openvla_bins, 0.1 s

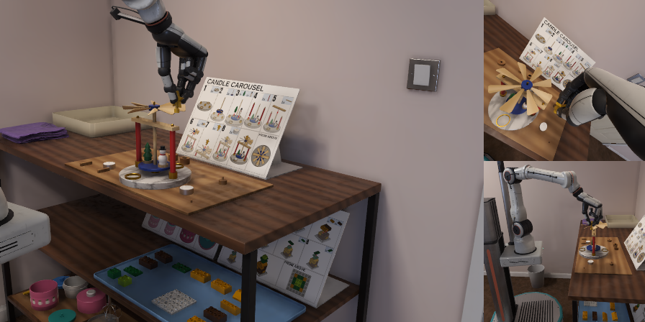R -170 -173 1316, -3 96 28, 62 -20 76, 2, tips 21 55 176, 34 79 177, 10 77 178, -14 60 80, -31 59 73. Base. Camera 456, 3 -96 -27

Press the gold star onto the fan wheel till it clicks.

117 118 138 129 126 126 0 128 128 128 128 128 128 128 128 128 128 128 128 128 128 128 128 128 128
